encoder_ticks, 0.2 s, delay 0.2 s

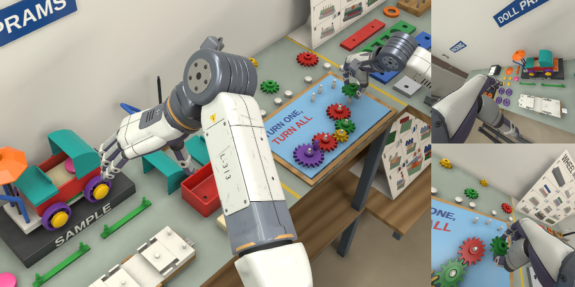R joints -42 24 58 121 28 -74 35, 204 -623 70, 0 -1 -100, 46 -89 1, 26, tips 15 19 124, 15 74 125, 6 46 63, -10 43 56, -22 42 51. L joints 99 13 -70 80 61 -97 60, 624 -1 420, 0 0 -100, -100 0 0, 96, tips 15 12 123, 21 -106 124, 4 -106 125, -13 -107 122, -28 -104 102. Torso joints 724. Base. Camera 484 548 1074, 5 -68 -73, -100 -9 1
1565,2322,2705,3429,2367,1203,2448,26,15,19,124,15,74,125,6,46,63,-10,43,56,-22,42,51,3179,2191,1255,2953,2740,941,2733,96,15,12,123,21,-106,124,4,-106,125,-13,-107,122,-28,-104,102,724,0,0,2048

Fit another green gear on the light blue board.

1562,2318,2699,3425,2367,1214,2444,11,16,30,122,17,63,124,6,45,63,-11,44,55,-22,42,50,3179,2191,1255,2952,2740,941,2733,96,15,12,123,21,-106,124,4,-106,125,-13,-107,122,-28,-104,102,724,0,0,2048
